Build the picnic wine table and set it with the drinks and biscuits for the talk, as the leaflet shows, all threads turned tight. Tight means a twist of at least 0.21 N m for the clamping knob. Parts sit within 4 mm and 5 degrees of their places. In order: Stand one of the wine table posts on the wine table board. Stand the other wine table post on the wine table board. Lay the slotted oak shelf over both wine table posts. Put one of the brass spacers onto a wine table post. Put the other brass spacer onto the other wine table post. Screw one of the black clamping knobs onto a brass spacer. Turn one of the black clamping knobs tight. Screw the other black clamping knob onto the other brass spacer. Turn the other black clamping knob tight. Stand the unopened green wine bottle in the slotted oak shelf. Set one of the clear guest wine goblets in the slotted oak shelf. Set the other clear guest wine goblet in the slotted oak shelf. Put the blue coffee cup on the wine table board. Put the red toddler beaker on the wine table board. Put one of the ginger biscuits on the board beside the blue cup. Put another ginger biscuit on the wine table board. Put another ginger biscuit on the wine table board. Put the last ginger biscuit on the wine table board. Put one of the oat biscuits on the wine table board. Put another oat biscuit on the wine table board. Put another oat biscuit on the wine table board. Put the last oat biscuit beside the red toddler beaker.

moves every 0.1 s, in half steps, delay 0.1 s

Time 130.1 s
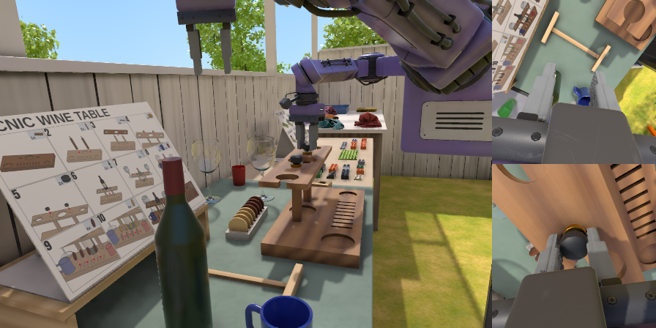C514 R543549490500600500576500435031e608491542 L485494404500598521600500498042e516472321

R500502500500546500500
R500502500500590500500e500486500
R500502500500624500500
R500502500500638500500
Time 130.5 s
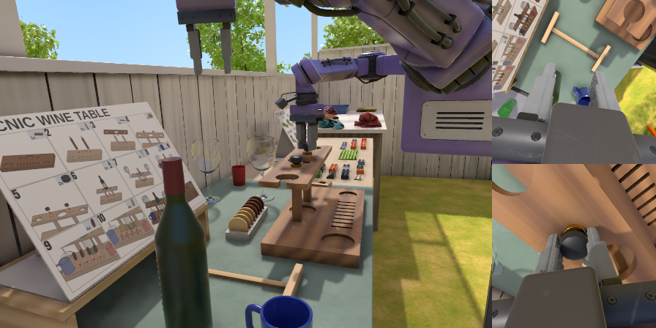C514 R543549490500600500545500411031e608488542 L485494404500598521600500498042e516472321

R500502500500640500500e502472499
R500502500500642500500
R500502500500642500500
R500502500500642500500e500466496
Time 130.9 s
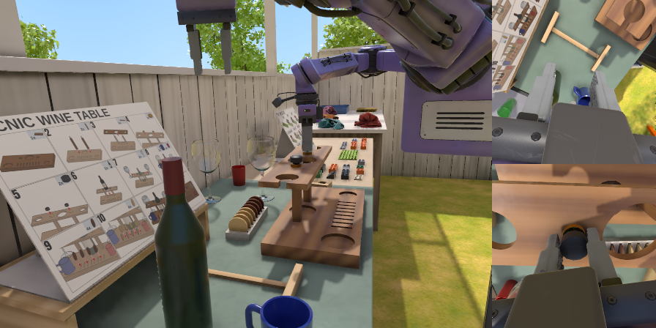C514 R543549490500600500465500406031e608483541 L485494403500598521600500498042e516472321

R500502500500642500500
R500502500500642500500e499470494
R500502500500642500500
R500502500500642500500e498468492
